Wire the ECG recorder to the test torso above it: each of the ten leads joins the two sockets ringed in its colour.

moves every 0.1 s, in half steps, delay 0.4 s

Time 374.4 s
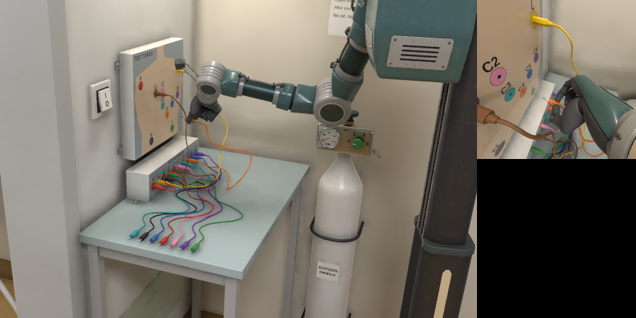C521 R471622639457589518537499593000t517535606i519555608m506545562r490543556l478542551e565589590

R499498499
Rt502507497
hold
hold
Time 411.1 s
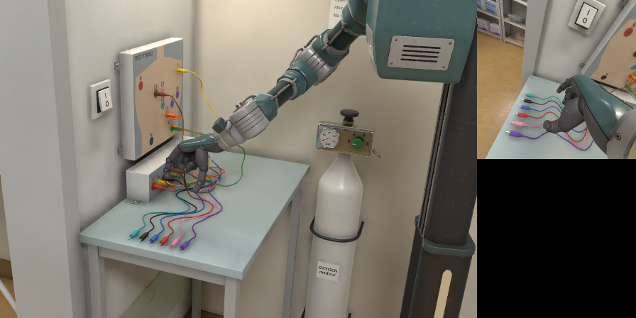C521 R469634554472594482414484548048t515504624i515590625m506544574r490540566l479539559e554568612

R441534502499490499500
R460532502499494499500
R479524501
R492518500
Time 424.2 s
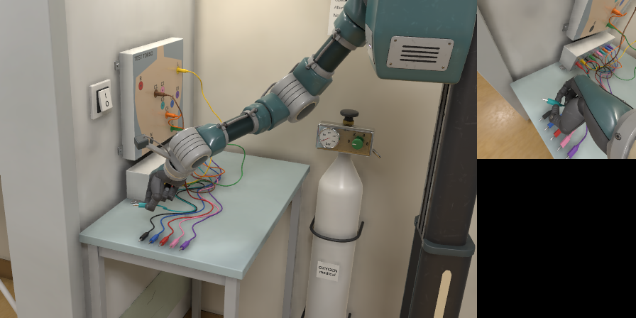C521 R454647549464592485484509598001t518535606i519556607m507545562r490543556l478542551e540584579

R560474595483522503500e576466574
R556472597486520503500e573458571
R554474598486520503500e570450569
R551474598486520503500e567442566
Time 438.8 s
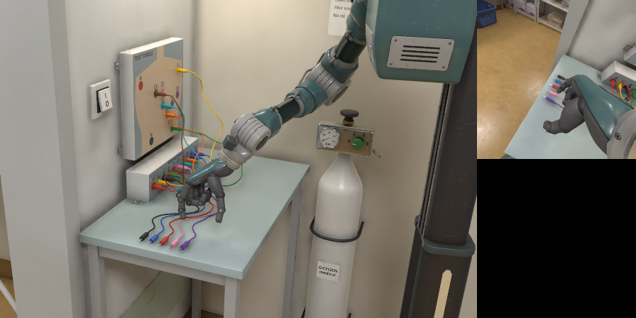C521 R484647535499594467405510529048t515504624i515590625m507543574r490540566l478539560e563580603

hold
Re484486510
R501500496e466472519
Re454462525
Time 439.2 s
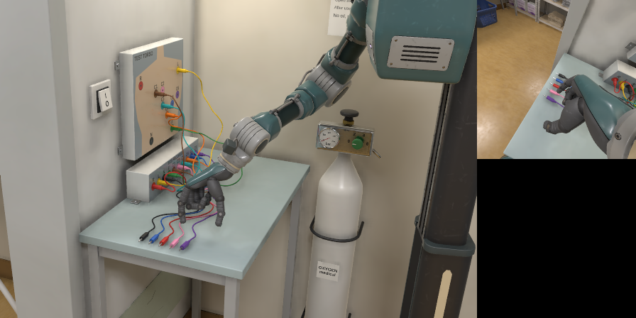C521 R484649535500594467405510529048t515504624i515590625m507543574r490540566l478539560e563580602

R503500497e452460525
Re452460522
R506500497e450460518
Re450458512
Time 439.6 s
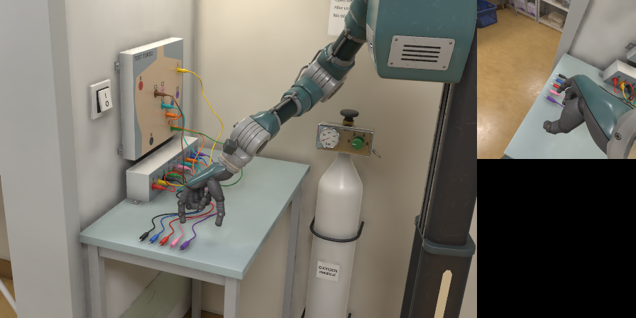C521 R484649535499594466405510529048t515504624i515590625m507543574r490540566l478539560e560578604

Re450458509
R503500497e449458505
R503502497500498497500e449458502
R503500497e451456498
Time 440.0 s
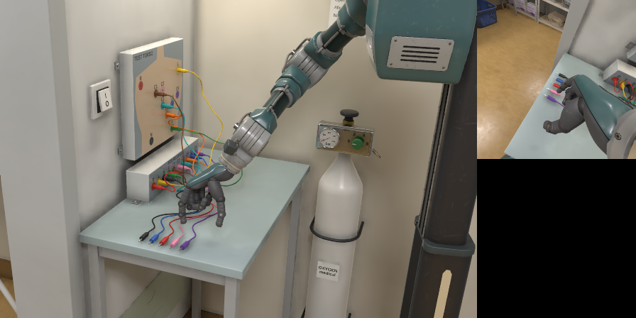C521 R484649535499594466405509530048t515504624i515590625m507543574r490540566l478539560e549570608

R503500500e460464497
Re479480498
hold
hold
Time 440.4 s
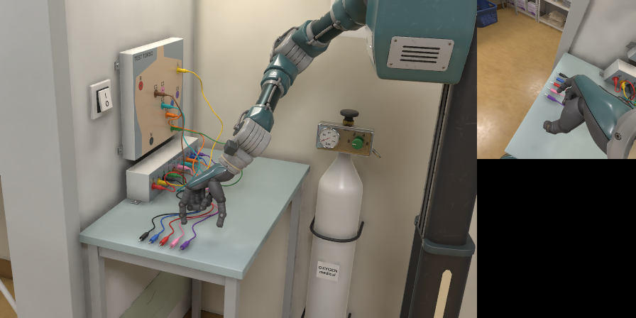C521 R484649535499594466405510529048t515504624i515590625m507543574r490540566l478539560e539562609

hold
hold
R500506497501500501500
R499514499
R499524499
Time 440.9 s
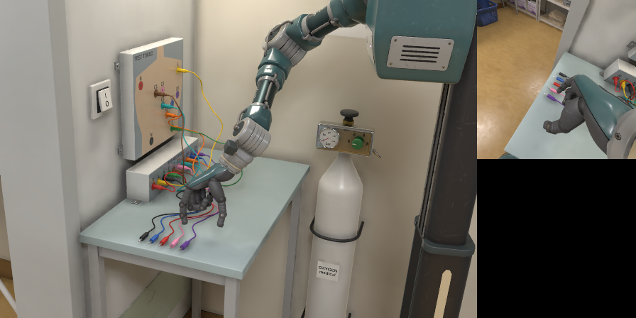C521 R484649535500594466405510529048t515504624i515590625m507543574r490540566l478539560e534557608

R497530500500502503500
R497536500
R497536500e499518484
R499530499
R500522497501500501500
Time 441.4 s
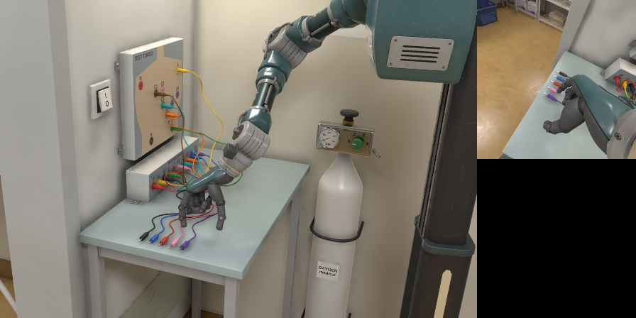C521 R484651535499594467405509529048t515504624i515590625m507543574r490540566l478539560e534559607

R500514497
R501508499
hold
hold
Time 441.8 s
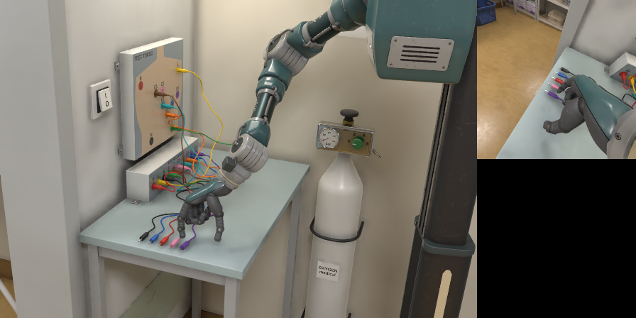C521 R483659536498594467405508530048t515504624i515590625m507543574r490540566l478539560e535563604

R501500499t500501499i500497496
Rt500505498i500496499
R503502497t500514499i501488500m500500498r500500498l501500498
Rt500501497i501500498m499500500r500500501l501500500
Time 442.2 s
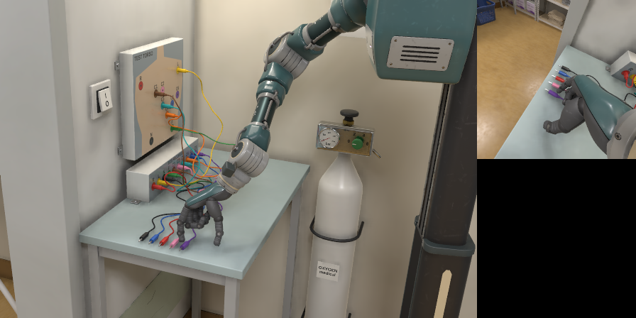C521 R483661536497594467405508530048t515504624i515590625m507543574r490540566l478539560e535564603

Rt500502502i500497499m499500500r500500499l500500499
Rt500499502i500499499m500500499l500500499
Rt500504499i500495498m500500497r500500498l500500498
R501502496t500495497i500504496m500500501r500500501l500500501
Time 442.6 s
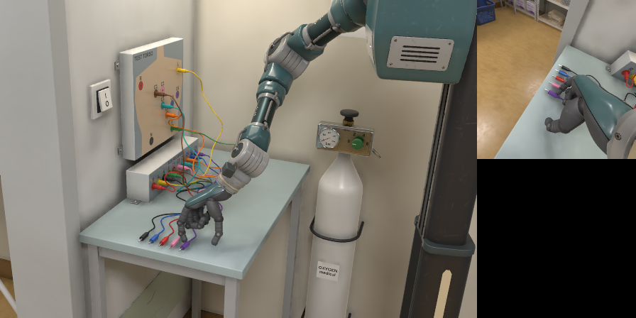C521 R483661536497594467405508530035t515512622i515582623m507543573r490540565l479539559e535564603

R500508494t500497493i500502492
R500512494500500503500t500497494i500501493
R500512494501500504500t500503491i500497492
R503512494503500506500t500505491i500497493
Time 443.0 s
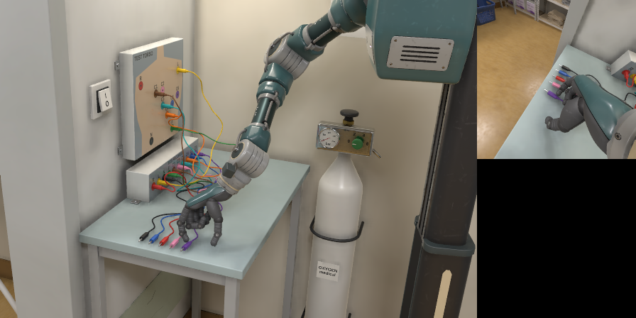C521 R483661535497594467405508530034t515512623i515580621m506543572r490540564l479539558e535564603

R501512493501500507500t500506492i500496496
R501512493501500507500t501505495i501496498
R503510494503500506500t501504498i501496500
R500506497503500506500t501504499i501496500
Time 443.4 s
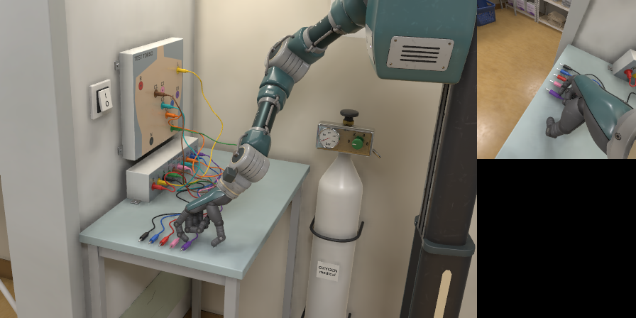C521 R483664535496595468405506530035t516511613i515580611m506543574r490540566l478539559e536566602

R499502499503500506500t500504499i500496499
R501502499i500497499m500500498r500500499l500500499
Rt500504499i500496499r500501498l500500498
Rt500504499m500500497r500500497
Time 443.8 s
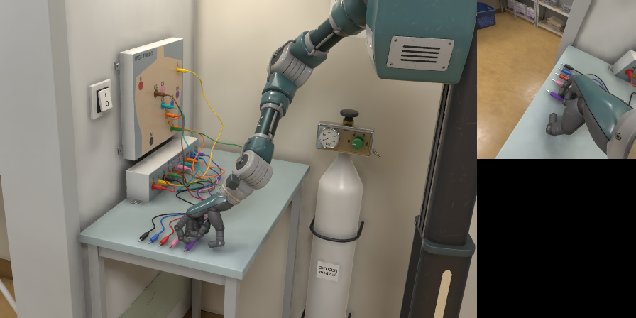C521 R483666534492595469404501529027t516517607i517575608m506543574r490540566l478539559e537569600

Rt500504499i500496499m500500497r500500497l501501498
Rt501505499i501495499r500500498
Rt501499501i500499501m500500504r500500503l500500503
Rt500500501i500499501m500500504l500499503
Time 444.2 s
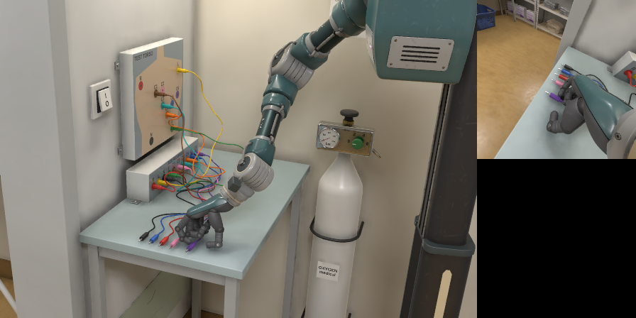C521 R482666534490595470404499529020t516522606i517570607m506543572r490541564l478539558e538570600

Rt501511497i502490496m500500501r500500501l500499500
Rt500501501i500500501m500500501r500500501l500500501
Rt500499501
hold
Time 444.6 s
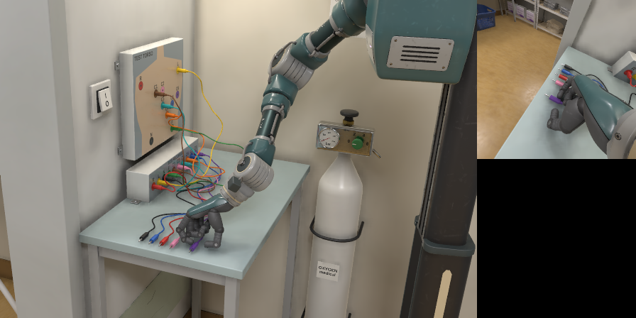C521 R482666534490595470404499529015t517525606i517567607m506543572r490540564l479540558e538570600

hold
hold
hold
hold
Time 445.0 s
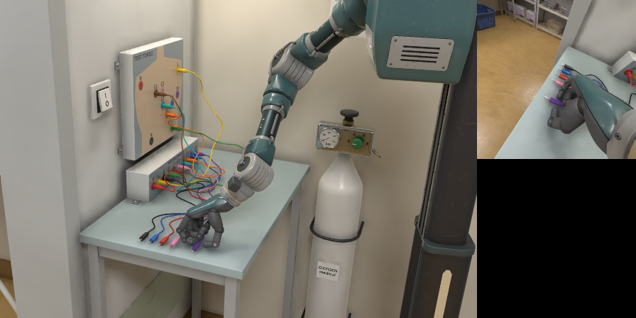C521 R482666534490595470404499529012t517528606i518566608m506543574r490540566l478539560e538570600

R500500497
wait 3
R503500500499500501500
R503500503e499494504
R503500506
R500502503
hold
R503504497
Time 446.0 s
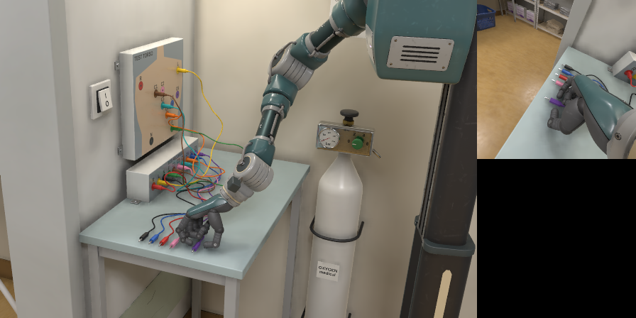C521 R482666534490595469404499529013t517527606i517567608m506543574r490540566l478539560e538570599

R503506497
R501508499
R501498499
hold
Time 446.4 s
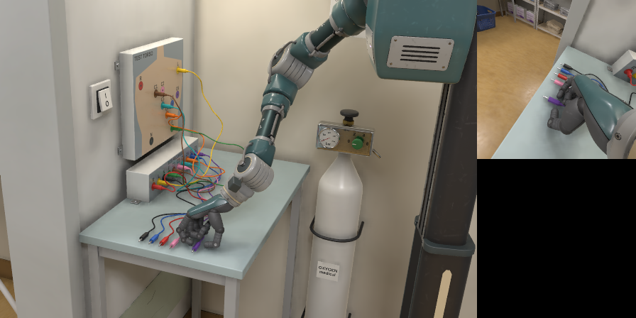C521 R482667535489595469404499529013t517527606i517567608m506543574r490540566l478539560e538570600

hold
R500500497
hold
hold
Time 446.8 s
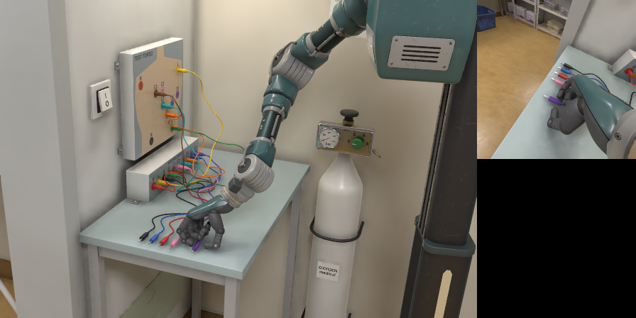C521 R483667535490595469404499529013t517527606i517567608m506543574r490540566l478539560e538570600

Rt500502500i500497500
Rt500505500i500495500
Ri500495500
Ri501495500
Ri501494499
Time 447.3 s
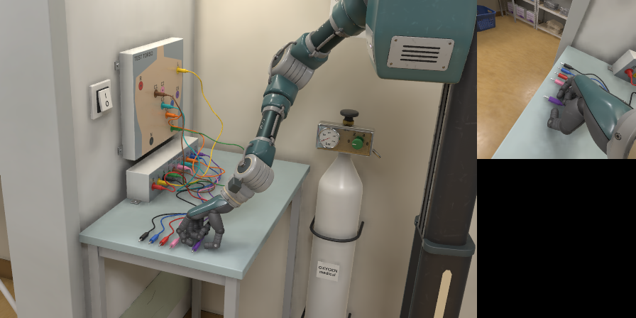C521 R482667535489595469404499529013t517527606i517567608m506543574r490540566l478539560e538570600

Rt500501500
Rt500502500i500495500
Rt500503500i500495500
Rt500501500i500499500
